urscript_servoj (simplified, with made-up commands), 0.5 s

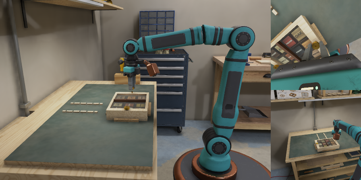R joints 2 -10 110 0 80 -160, 549 -17 104, 0 0 -100, -38 -92 0, 25. Base. Camera 443 1218 466, 7 -95 -29, -100 -7 -1
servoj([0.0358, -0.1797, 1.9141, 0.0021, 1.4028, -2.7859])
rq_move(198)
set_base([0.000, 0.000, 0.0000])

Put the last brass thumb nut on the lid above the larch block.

servoj([0.0342, -0.1795, 1.9250, 0.0021, 1.3923, -2.7916])
rq_move(222)
set_base([0.000, 0.000, 0.0001])
